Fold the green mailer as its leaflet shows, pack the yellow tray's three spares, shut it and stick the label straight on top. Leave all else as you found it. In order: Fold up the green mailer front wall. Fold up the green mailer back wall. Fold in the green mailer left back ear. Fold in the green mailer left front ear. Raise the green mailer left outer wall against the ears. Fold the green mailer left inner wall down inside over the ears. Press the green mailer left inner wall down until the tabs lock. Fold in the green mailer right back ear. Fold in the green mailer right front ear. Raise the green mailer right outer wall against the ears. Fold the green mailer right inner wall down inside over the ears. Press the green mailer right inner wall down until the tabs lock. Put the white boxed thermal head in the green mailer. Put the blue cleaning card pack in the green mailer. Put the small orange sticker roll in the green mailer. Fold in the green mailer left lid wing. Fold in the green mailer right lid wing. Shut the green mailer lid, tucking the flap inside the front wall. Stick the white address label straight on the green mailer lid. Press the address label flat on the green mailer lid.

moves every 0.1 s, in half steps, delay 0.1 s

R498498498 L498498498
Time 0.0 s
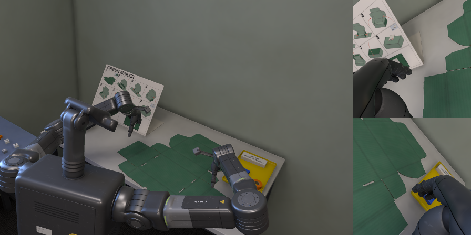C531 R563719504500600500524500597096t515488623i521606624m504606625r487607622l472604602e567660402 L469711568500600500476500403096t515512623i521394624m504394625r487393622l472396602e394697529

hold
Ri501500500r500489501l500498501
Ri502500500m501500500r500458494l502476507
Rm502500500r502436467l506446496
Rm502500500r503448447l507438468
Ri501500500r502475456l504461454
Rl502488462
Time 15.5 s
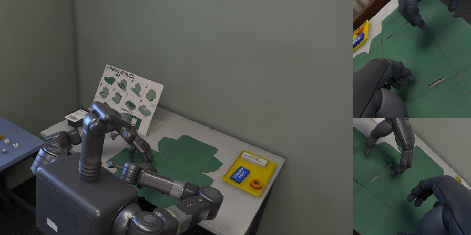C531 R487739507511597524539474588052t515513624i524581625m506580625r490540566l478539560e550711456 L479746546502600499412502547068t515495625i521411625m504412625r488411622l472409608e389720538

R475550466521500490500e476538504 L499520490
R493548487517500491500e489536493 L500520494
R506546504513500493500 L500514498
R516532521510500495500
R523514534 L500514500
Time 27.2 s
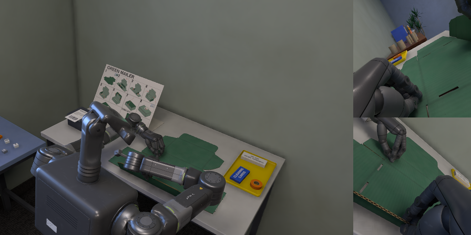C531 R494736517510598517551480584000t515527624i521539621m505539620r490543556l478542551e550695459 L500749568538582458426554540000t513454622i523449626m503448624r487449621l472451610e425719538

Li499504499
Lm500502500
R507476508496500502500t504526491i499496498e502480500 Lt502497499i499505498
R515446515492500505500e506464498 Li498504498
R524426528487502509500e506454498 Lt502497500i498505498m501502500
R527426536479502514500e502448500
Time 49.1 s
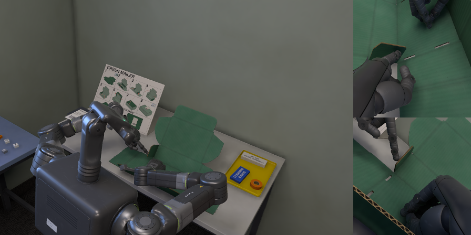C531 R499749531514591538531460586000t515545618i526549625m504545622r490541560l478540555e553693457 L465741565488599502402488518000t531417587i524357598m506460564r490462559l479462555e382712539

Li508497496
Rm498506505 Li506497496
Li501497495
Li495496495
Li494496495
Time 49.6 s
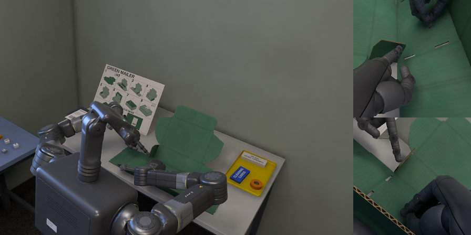C531 R499749531513591538531460586000t515545618i526549625m504545622r490541560l478540555e553693457 L465742565488599502402488518000t531417587i533354594m506460564r490462559l479462555e382712539

Rt498496501 Li495498497
Li496499498
R508512495496502502500t498495501i500502500m498507505 L494502500i498502502
R512478495486502505500t497490502i501504501m498511506r500500502l501500501 L458516503i500505506
R514442497479502508500t497483503i501511502m499519506r500499504l501498503e511446491 L422528504i502505506e426486474
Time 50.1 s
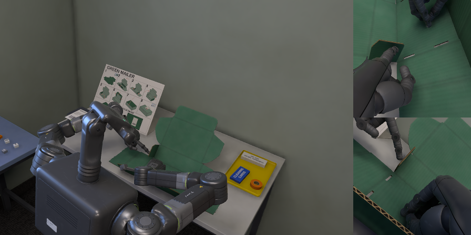C531 R499749531513592537532461586000t515544617i525549625m503546623r490541560l478540555e553693457 L464742565488599502403488518000t531417587i525353591m506460564r490462559l479462555e381712539

R510414499481502508500t498481502i501517501m500517502r500499505l500499504e509430491 L401526496i502503504
R499416492484504505500t500487502i501516501m502515501r500499503l500499504e502438496 L400514482
R494432478488508505500t501493502i500511500m502508499r500500502l500500502e498456498 L405506463500496500500
R489444467492512503500t502498502i499506499e492464503 L410500449
R486460453496516502500t501500502m502500499e488476507 L426500429500496502500
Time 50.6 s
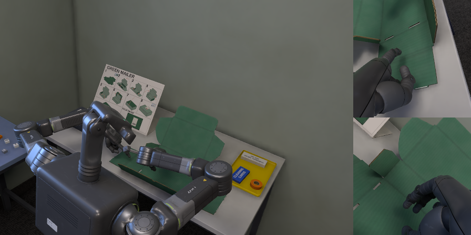C531 R500733529509597523536475590028t512524621i526565627m504568628r490540565l478539559e555680455 L442747563488599502402488518000t531417587i527356596m506460564r490462559l479462555e360705530

R480476443502516500500t501501501m501500499e485484511 L443504416500496500500
R470492428512516493500t501502501e476492522 L464516402
R464498425519514488500i499500500e464498533 L481522405
R472512444517510491500t501501501m501500500e468508531 L501520432
R486526473m501499500 L515510465
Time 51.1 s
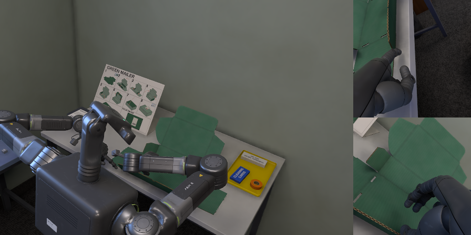C531 R493728513516594529547467582028t514525623i524567626m505569626r490540566l479539559e550676459 L429750540488599503402487515000t531417587i527356596m506460564r490462559l479462555e343686517

R497554492502502498500t501501501m501499499 L529500486
R500570496 L531496492
R502550498 L522494496
hold
hold
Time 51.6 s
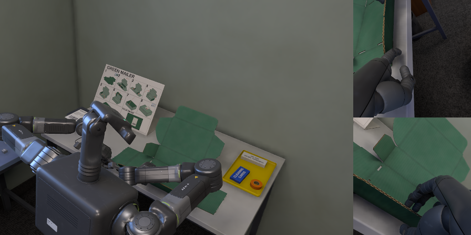C531 R493739512518594530548465580027t515526624i524567626m506568625r490540566l479539559e547683462 L435751537488599502402488515000t531417587i527356596m506460564r490462559l479462555e345690519

hold
hold
hold
R500498498 L500498496
hold
hold
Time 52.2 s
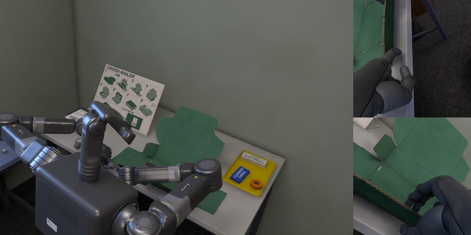C531 R492739512518594530548465580027t515526624i524567626m506568625r490540566l479539559e547684462 L435751537488599502402488515000t531417587i527356596m506460564r490462559l479462555e345690519

R500498498
hold
Ri500498499
Rt500504500i500493499m500496500
hold
Rt500504500i500496500m500496500
Rt500504500i500496500m500496500
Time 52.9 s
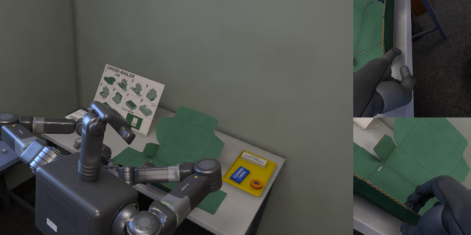C531 R492739512518594530548465580019t515529624i524561625m506564625r490540566l479539559e547683462 L435751537488599502402488515000t531417587i527356596m506460564r490462559l479462555e345690519

Ri500496500m500496500
Rt500504500i500496500m500496500
Rt500504500i500496500m500496500
Rt500504500i500495500m500496500
Rt500504500i500495500m500496500
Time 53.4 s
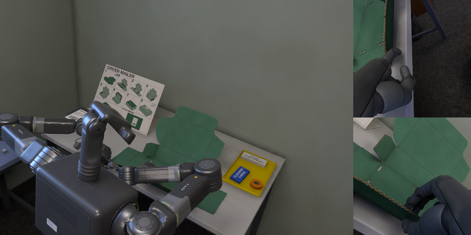C531 R492739512518594530548465580008t515534624i524557625m506559625r490540566l479539559e547684462 L435751537488599502402488515000t531417587i527356596m506460564r490462559l479462555e345690519

Rt500504500i499500500m500496500
Rt500504500m500496500
Rt500501500i500502500m500495500
Rt500501500i500498500m500500499
Rt501513495i499492497m499495496r500500499l500500499
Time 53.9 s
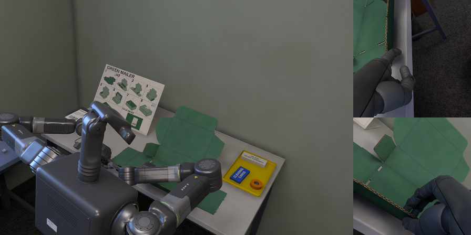C531 R492739512518594530548465580002t515537625i524556626m506554626r490540566l479539559e547683462 L435751537488599502402488515000t531417587i527356596m506460564r490462559l479462555e345690519

Rt503525489i497487495m499490494r500500497l501500497
Rt503530485i497486493m499487493
Ri497486494r500500497
Rt503527487r500500497l501501497
R500498498
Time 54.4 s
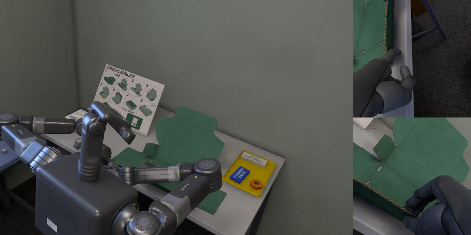C531 R492739512518594530548465580000t515541623i524553625m506553624r490540562l479539556e547684462 L435751537488599502402488515000t531417587i527356596m506460564r490462559l479462555e345690519

Rr500500497
Rr500500497l500500498
L504494504
R502502498496500504500 L518480527500504502500
R504504498492500507500r500501498l500501499e504496496 L536468551500508500500
R504504498492500505500 L557464562500512500500
